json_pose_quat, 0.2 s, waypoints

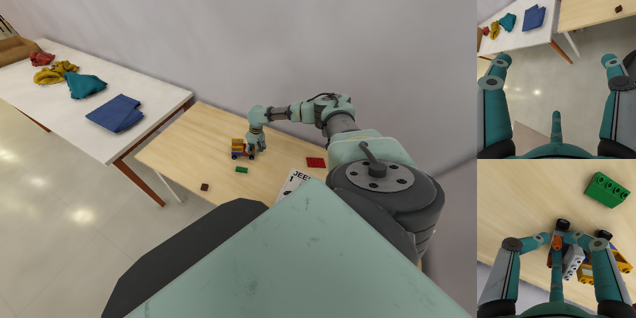R 483 -422 69, 1 -3 -100, 79 62 -1, 25, tips 0 -21 146, 18 11 146, -17 10 145. L 346 464 496, 66 -35 -66, -56 -82 -12, 142, tips 0 82 147, 71 -41 147, -71 -41 147. Base. Head -35 55. Camera 83 -41 756, 47 -33 -82, -57 -82 0
{"right": {"position": [0.483, -0.422, 0.069], "rotation": [0.012, 0.436, 0.900, -0.013], "gripper": 0.025, "thumb": [0.000, -0.021, 0.146], "index": [0.018, 0.011, 0.146], "middle": [-0.017, 0.010, 0.145]}, "left": {"position": [0.346, 0.464, 0.496], "rotation": [0.067, 0.864, -0.291, 0.406], "gripper": 0.142, "thumb": [0.000, 0.082, 0.147], "index": [0.071, -0.041, 0.147], "middle": [-0.071, -0.041, 0.147]}, "base": [0.000, 0.000, 0.000], "head": [-0.609, 0.956]}

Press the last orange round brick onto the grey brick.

{"right": {"gripper": 0.030, "thumb": [0.000, -0.022, 0.146], "index": [0.019, 0.011, 0.146], "middle": [-0.023, 0.013, 0.147]}}
